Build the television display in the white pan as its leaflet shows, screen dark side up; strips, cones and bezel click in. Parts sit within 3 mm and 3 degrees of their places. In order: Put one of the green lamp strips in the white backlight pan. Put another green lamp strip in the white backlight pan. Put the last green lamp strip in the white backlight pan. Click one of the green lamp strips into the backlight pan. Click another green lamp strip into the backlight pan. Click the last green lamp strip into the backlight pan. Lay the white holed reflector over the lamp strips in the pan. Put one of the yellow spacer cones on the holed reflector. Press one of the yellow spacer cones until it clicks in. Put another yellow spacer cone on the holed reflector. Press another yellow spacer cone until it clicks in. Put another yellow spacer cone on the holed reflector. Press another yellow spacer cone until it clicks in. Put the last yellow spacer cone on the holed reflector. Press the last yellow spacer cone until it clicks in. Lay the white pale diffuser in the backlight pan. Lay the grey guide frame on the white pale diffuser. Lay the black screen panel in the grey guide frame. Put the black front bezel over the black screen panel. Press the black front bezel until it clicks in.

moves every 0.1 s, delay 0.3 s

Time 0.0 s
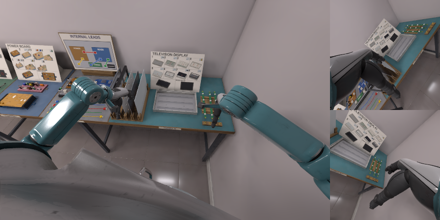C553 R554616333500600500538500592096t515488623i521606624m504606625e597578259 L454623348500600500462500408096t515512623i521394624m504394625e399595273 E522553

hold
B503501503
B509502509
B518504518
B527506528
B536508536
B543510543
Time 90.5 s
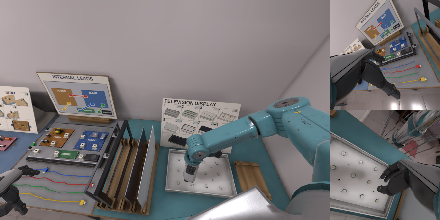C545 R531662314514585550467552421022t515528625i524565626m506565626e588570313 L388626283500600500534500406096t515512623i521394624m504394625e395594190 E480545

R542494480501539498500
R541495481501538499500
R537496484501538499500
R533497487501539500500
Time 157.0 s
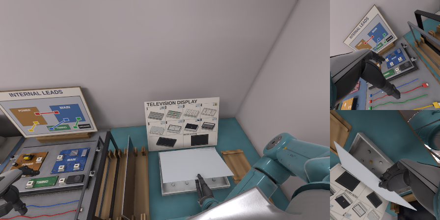C545 R538659303488516598497599483000t516541625i524553626m507553625e589591297 L388626283500600500534500406096t515512623i521394624m504394625e395594190 E480545

R499514487490500499500
R500515486488500499500
R500513487489500498500
R499510490491500499500
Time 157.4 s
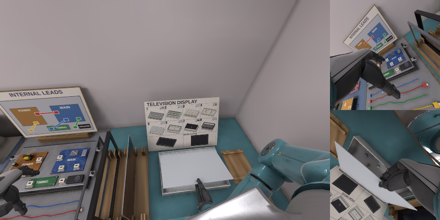C545 R538665300488517598502598483000t516541624i524553626m507553625e586595294 L388626283500600500534500406096t515512623i521394624m504394625e395594190 E480545

R499506494495500500500t503525488i497488495
R500502498498500500500
hold
hold
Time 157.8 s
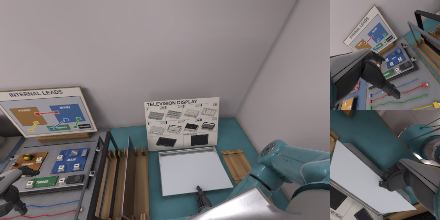C545 R538671294489532594504595468000t516542624i524553626m507553625e586595294 L388626283500600500534500406096t515512623i521394624m504394625e395594190 E480545

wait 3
R502504500499500500500
R503509499
R502512498498500499500
R501512497497500499500t502519492i498490497m499491496
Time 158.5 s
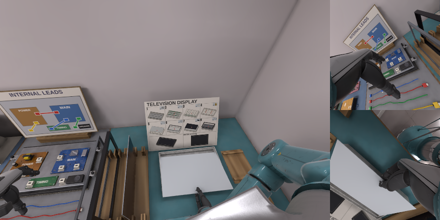C545 R538672294489534593504594466000t516542624i524553626m507553626e586595294 L388626283500600500534500406096t515512623i521394624m504394625e395594190 E480545

R500507498t501506498i499497499m499497499
Rt500499500i499500500m500500499
Rt500499500i499501500m500501500
Rt500500499i500505501m500503500
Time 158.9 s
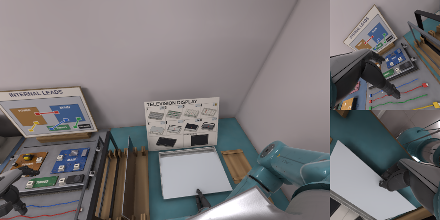C545 R539677293489537592504593464000t516543624i524554627m507554626e585596293 L388626283500600500534500406096t515512623i521394624m504394625e395594190 E480545

Rt500500499i500504500m500503500
Rt500496499i500508499m500506499
Rt500492500i500509499m500506500
Rt500493500i500509496
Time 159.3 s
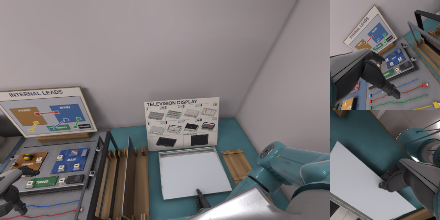C545 R539677293489537592504593463001t515539625i523554627m507555626e585596293 L388626283500600500534500406096t515512623i521394624m504394625e395594190 E480545

Rt500496500i501504498
R500500499499500500500i501499500
R500500494495501500500e499497504
R501498490491502499500t500500501m499500500
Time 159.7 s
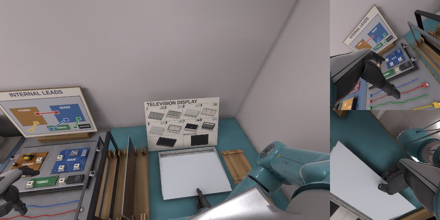C545 R538677293489537592504593463012t515534624i523561626m507561625e585596293 L388626283500600500534500406096t515512623i521394624m504394625e395594190 E480545

R501493493486502498500
R500489498483501498500
R500490504484500498500
R499493509487500498500
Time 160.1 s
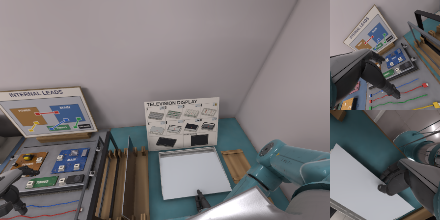C545 R539677290490544589504590456015t515532624i524562626m507562626e585595294 L388626283500600500534500406096t515512623i521394624m504394625e395594190 E480545

R498496512489500499500
R498498513489500499500
R499499514489500499500
R499498513489500499500
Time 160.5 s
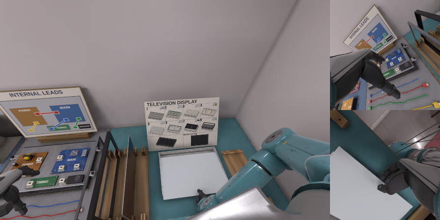C545 R539674291493563577506577437015t515532625i524562626m506562626e588587300 L388626283500600500534500406096t515512623i521394624m504394625e395594190 E480545

R499498511487500498500m501499499
R499497510485500498500m501498499
R499498510486500499500
R500499510488500499500
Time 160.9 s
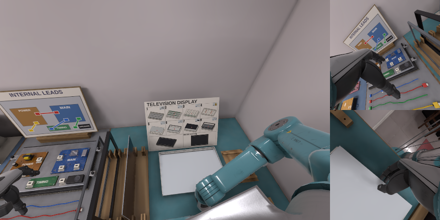C545 R538674296493575566507566425015t515532625i524562626m506562626e589581306 L388626283500600500534500406096t515512623i521394624m504394625e395594190 E480545

R499501510489500499500m499500500
R499502510490500499500
R499501509490500499500
R499500507491500499500
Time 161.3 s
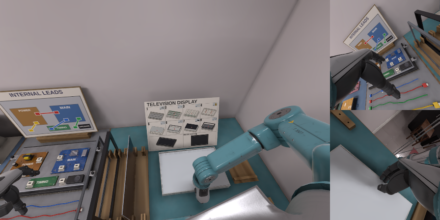C545 R538673300495587549509549413015t515532625i524562626m507561625e588575310 L388626283500600500534500406096t515512623i521394624m504394625e395594190 E480545

R499500504495500499500
hold
hold
hold
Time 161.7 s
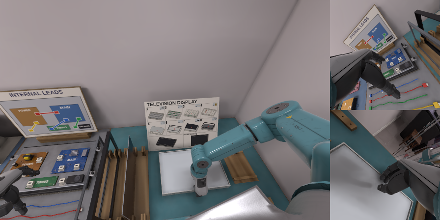C545 R538674303496593537509537408015t515532625i524562626m506561625e586573313 L388626283500600500534500406096t515512623i521394624m504394625e395594190 E480545

R500489500t500496500i500505500m500506501e503492503
R500477500499501500500e507485504
R498466501499505500500m500505500
R495459501498509501500
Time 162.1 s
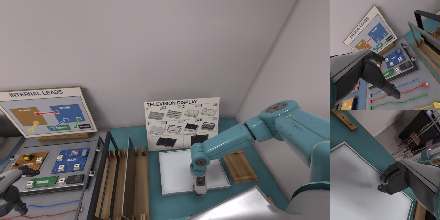C545 R537673303497594534509535407015t515532625i524562626m506561625e585573313 L388626283500600500534500406096t515512623i521394624m504394625e395594190 E480545

R491457503496517502500
R487457504494525503500
R485458505493528503500
R485459506493529503500
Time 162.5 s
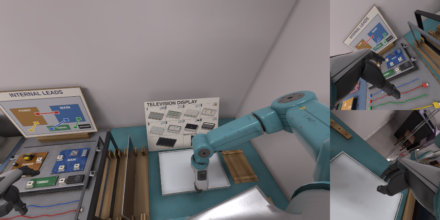C545 R536658304499595533499533405024t515528625i524566626m506567625e590566314 L388626283500600500534500406096t515512623i521394624m504394625e395594190 E480545

R486460506493529503500
R485460505493529503500e513483496
R484459505493530503500e512483496
R481460505493529503500e509486497
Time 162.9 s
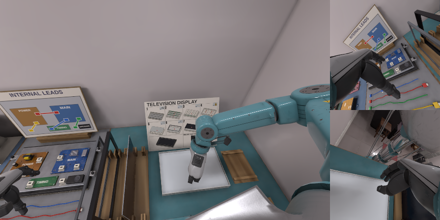C545 R530640305506597522459523411024t515528625i524567626m506567625e597558313 L388626283500600500534500406096t515512623i521394624m504394625e395594190 E480545

R468466504495527503500e495493505
R452472502496525502500e476495517
R440483500497519501500
R434493499499514500500
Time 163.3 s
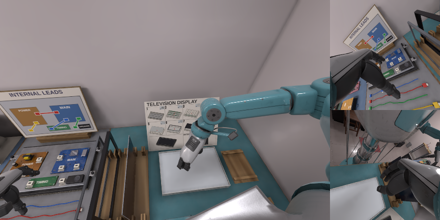C545 R522622307508599509425513436024t515528625i524567626m506567625e601551311 L388625283500600500534500406096t515512623i521394624m504394625e395594190 E480545

R432499498500512500500
R433500497501510500500
R433501496501510499500
R432501497501510499500e434502506
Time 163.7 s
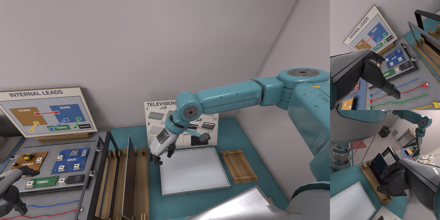C545 R496616307510599504410510457024t515528625i524567626m506567625e585551320 L388626283500600500534500406096t515512623i521394624m504394625e395594190 E480545

R432500497501510500500
R432500498501510500500
R432501498501510500500
R434502498501510500500
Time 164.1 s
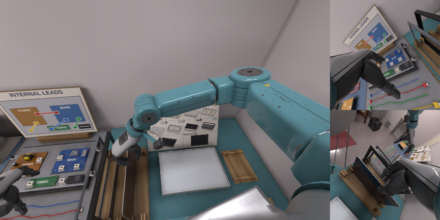C545 R470616306512599503405512470024t515528625i524567626m506567625e556554326 L388626283500600500534500406096t515512623i521394624m504394625e395594190 E480545

R441508497501508500500
R452514498501506500500e455515473
R470519499
R485520499
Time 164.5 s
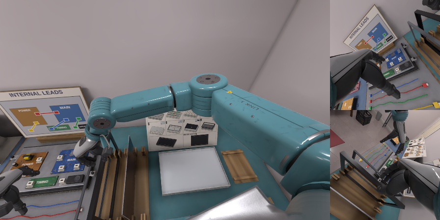C545 R438616304514599501402514486024t515528625i524567626m506567625e528555321 L388626283500600500534500406096t515512623i521394624m504394625e395594190 E480545

R495513500
R499505501
hold
R500501501501501500500
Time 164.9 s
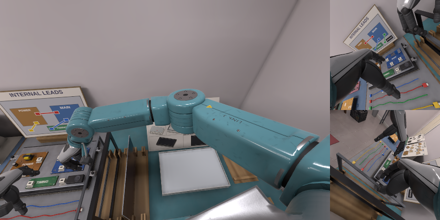C545 R426624304514599501402514490024t515528625i524567626m506567625e514561311 L388626283500600500534500406096t515512623i521394624m504394625e395594190 E480545

hold
R500500500500500500500
hold
hold
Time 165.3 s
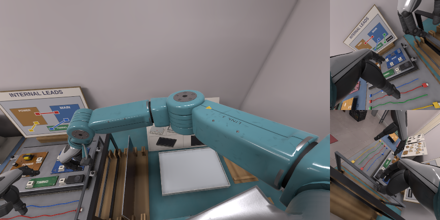C545 R426624304514599502401514491024t515528625i524567626m506567625e514562311 L388626283500600500534500406096t515512623i521394624m504394625e395594190 E480545

R501508497
R501516495e500513495
R500517495e500518493
R500515497
R500514499
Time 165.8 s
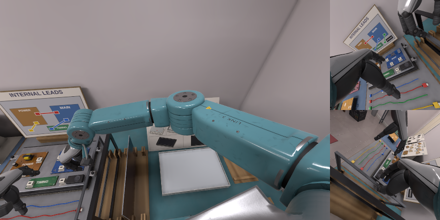C545 R426625303514599501401514490024t515528625i524567626m506567625e514562311 L388626283500600500534500406096t515512623i521394624m504394625e395594190 E480545

R500512500
R500507500
R500502500
hold
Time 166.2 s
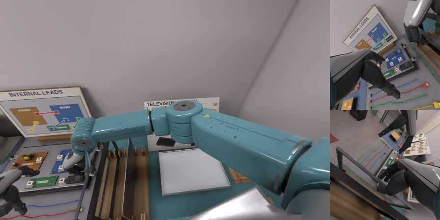C545 R426632302514599501401514490024t515528625i524567626m506567625e514568308 L388625283500600500534500406096t515512623i521394624m504394625e395594190 E480545

Rt500505500i500496500m500497500
Rt500507500i500494500m500495500
Rt500507500
Rt500506500i500494500m500495500
R500500500t500506500i500494500m500495500
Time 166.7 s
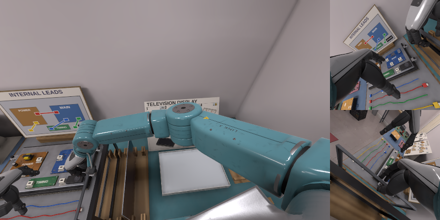C545 R426634302514599502401514490023t515528625i524566626m506566625e514569307 L388625283500600500534500406096t515512623i521394624m504394625e395594190 E480545

Rt500506500i499494500m500495500
Rt500506500i499493500m500495500
Rt500501499i499499499m500495500
Rt500508497i499496498m500499499
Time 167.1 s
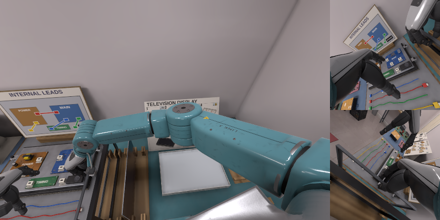C545 R426634302514599502401514490008t515536625i524559626m506560625e514569308 L388625283500600500534500406096t515512623i521394624m504394625e395594190 E480545

Rt501514495i499495497m500498497
Rt501519494i499492498m500496497
Rt501517494i499492497m500494497
Rt501515495i498491497
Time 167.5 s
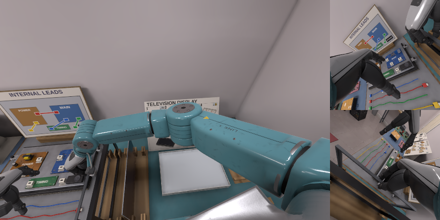C545 R426634302514599502401514490005t515536625i524556626m506557626e514569308 L388625283500600500534500406096t515512623i521394624m504394625e395594190 E480545

hold
hold
R500492500
R500482500500500501500
R501475500500500504500
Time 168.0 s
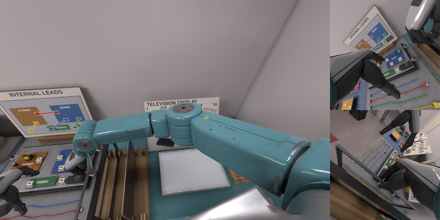C545 R426634302514599501401514490003t515539625i524557626m507558625e514569308 L388625283500600500534500406096t515512623i521394624m504394625e395594190 E480545

R502471500499500506500
R502467501499500508500
R502464500499499508500
R501457500499500505500
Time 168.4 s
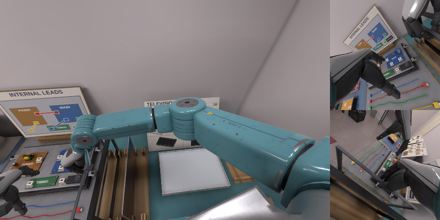C545 R427626302510600501401510490003t515539625i524557626m507558625e516567310 L388625283500600500534500406096t515512623i521394624m504394625e395594190 E480545

R500449500499500502500e501468511
R499443500e499455511
R500440499e497449508
R501439500e498455504
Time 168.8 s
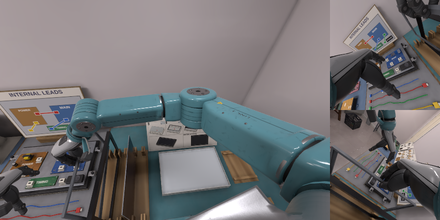C545 R427611302501600500400501490002t515540625i524556626m507558625e522562315 L388625283500600500534500406096t515512623i521394624m504394625e395594190 E480545

R503440502t503514495e501467502
R516451510500499498500
R532465520501497496500
R544481528501496494500
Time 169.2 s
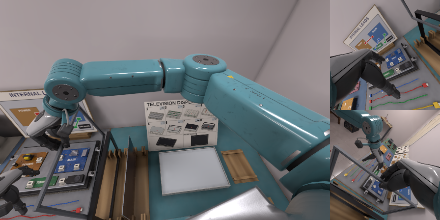C545 R427582302500600500401500490002t515540625i524556626m507557625e521542319 L388626283500600500534500406096t515512623i521394624m504394625e395594190 E480545

R550494531501496493500
R552501532501496493500
R553504531501496492500e540500509
R553511526502494491500e538500506
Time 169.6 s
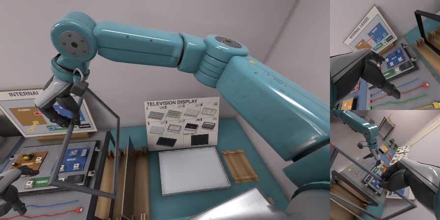C545 R442569311506600502401506486001t515541624i524556626m507557625e530534323 L388625283500600500534500406096t515512623i521394624m504394625e395594190 E480545

R553519519503492489500 Le500499500
R551531508504490487500
R547539500505489486500
R543542495506488486500e521509500
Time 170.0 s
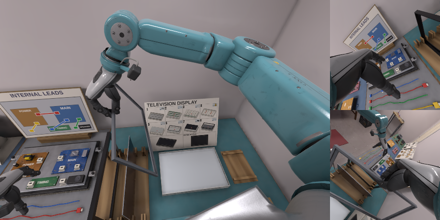C545 R465574323517598505404517479001t515541624i524556626m507557625e547537327 L388627284500600500534500406096t515512623i521394624m504394625e395595190 E480545

R543544492507488486500e519509499
R543544491507487486500e517512498
R542544491506487486500e515512498
R541544491507487486500
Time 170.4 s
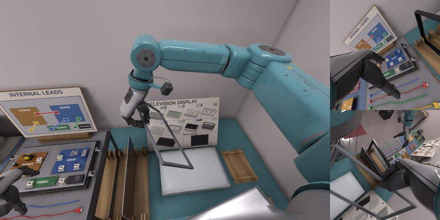C545 R486588323534593517414538465001t515541624i524556626m507558625e559540327 L388625283500600500534500406096t515512623i521394624m504394625e395594190 E480545

R540542491508486487500
R536537491509485489500
R533532491509484490500
R528527492510484492500
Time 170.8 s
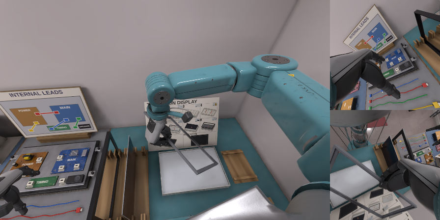C545 R505607320546581535432558455001t515541624i524556626m507558625e566546326 L388626283500600500534500406096t515512623i521394624m504394625e395594190 E480545

R523522493511483493500
R520519493511482494500
R519517494511482495500
R519517494511483495500
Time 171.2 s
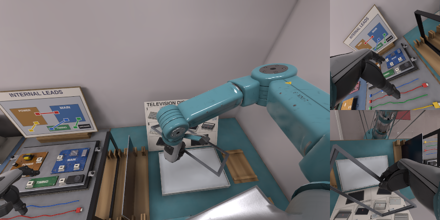C545 R518620317545568557452573451001t515541624i524556626m507558625e570551325 L388626283500600500534500406096t515512623i521394624m504394625e395594190 E480545

R519517495511483495500
R519517495511482495500e501509498
R519516495512482496500e502511497
R519516495512482496500e510519492
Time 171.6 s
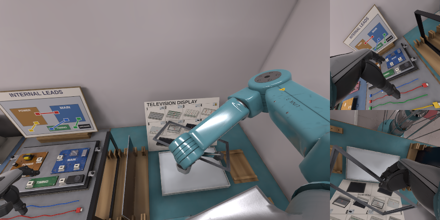C545 R526628316532554578471584454001t515540624i524556626m507557625e572555324 L388626283500600500534500406096t515512623i521394624m504394625e395594190 E480545

R519517495511483495500e519526487
R520517495511483495500e523525484
R519516496511483496500e525521482
R515513497509486497500e523516484
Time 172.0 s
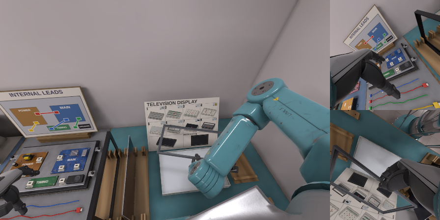C545 R534634314512537592489593464002t515540625i524556626m507557625e574561322 L388626283500600500534500406096t515512623i521394624m504394625e395594190 E480545

R510509497506491498500e518511487
R505505498503495499500e510506492
hold
hold
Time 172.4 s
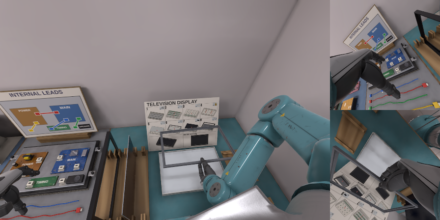C545 R540640313492524597501597476002t515540625i524556626m507557625e584570315 L388626283500600500534500406096t515512623i521394624m504394625e395594190 E480545

hold
hold
hold
hold
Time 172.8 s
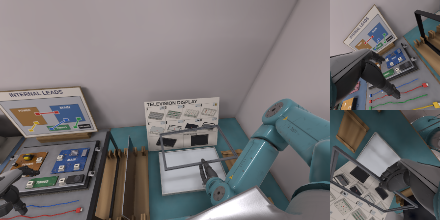C545 R541641312490523597502597478002t515540625i524556626m507557625e587572313 L388626283500600500534500406096t515512623i521394624m504394625e395594190 E480545

R499506495497501501500e504505495
R498514489494501502500e508510490
R498518486492501502500e509512488
R498519485491501502500e509511488
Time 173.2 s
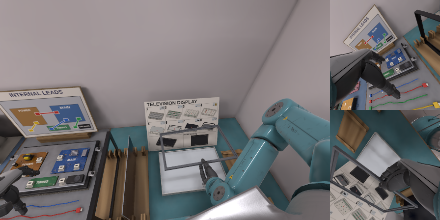C545 R541641312490523597502597477002t515540625i524556626m507557625e587572313 L388626283500600500534500406096t515512623i521394624m504394625e395594190 E480545

R497519484491501503500e509511487
R497519485492500503500e508510488
R498517487492500503500e505507492
R498514489493501502500
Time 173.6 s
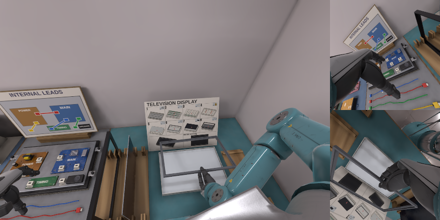C545 R540649306491535593498594465002t515540625i524556626m507557625e590577308 L388626283500600500534500406096t515512623i521394624m504394625e395594190 E480545

R499508493
hold
R500500500
hold
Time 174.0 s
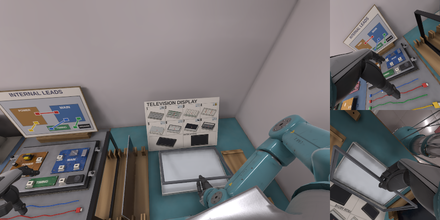C545 R539656300491544589495589455002t515540625i524556626m507557625e592580305 L388625283500600500534500406096t515512623i521394624m504394625e395594190 E480545

hold
hold
hold
R500504500501499501500t503514495m499493497
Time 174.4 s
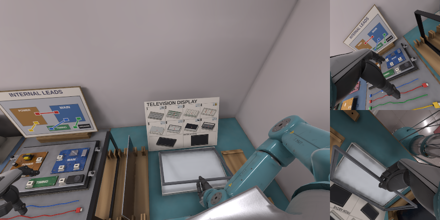C545 R539657300491544589495589455002t515540625i524556626m507557625e592580304 L388625283500600500534500406096t515512623i521394624m504394625e395594190 E480545

R500508499
R500509499502499501500
R501508499e502506493
R504506500501500499500e506504491
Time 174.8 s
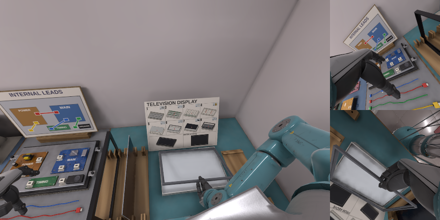C545 R539658300490544589494589456002t516540625i524556626m506557625e592580304 L388625283500600500534500406096t515512623i521394624m504394625e395594190 E480545

R506505500501500498500e506503492
R504508498503500498500
R500511494505500498500
R498514491505500498500
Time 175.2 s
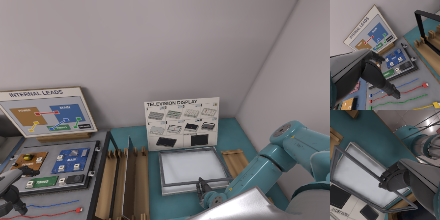C545 R540661300489542590495590457002t516540625i524556626m506557625e593583302 L388626283500600500534500406096t515512623i521394624m504394625e395594190 E480545

R497516489504500499500
R498516490503500500500
R499514491502500500500
R500508494
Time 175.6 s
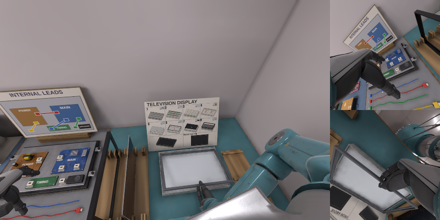C545 R540666297490537593498593463002t516540625i524556626m506557625e590588299 L388626283500600500534500406096t515512623i521394624m504394625e395594190 E480545

hold
hold
hold
hold
